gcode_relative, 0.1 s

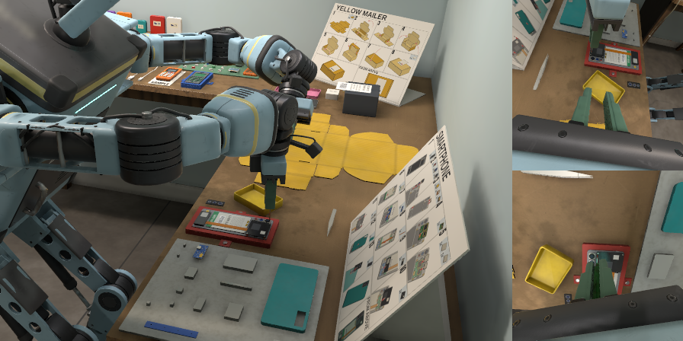R 547 16 76, 1 0 -100, 28 -96 0, 8. L 529 180 127, -4 -72 -70, -100 6 0, 20. Base. Camera 728 -940 676, -19 86 -48, 97 24 4

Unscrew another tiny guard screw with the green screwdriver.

T1 G91 G1 X0.5 Y0.2 Z0.4 A0.0 B0.0 C-12.1 S0.0
